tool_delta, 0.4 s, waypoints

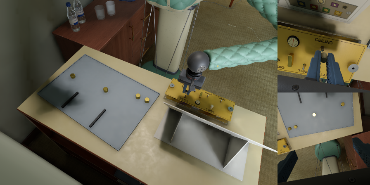R -220 295 664, 0 100 0, -85 0 53, 110. L 249 736 527, 0 100 0, -88 0 47, 12. Camera 1660, 1 82 58, 100 -1 0

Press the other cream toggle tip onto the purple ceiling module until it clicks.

R501500500 L499496502500500500488
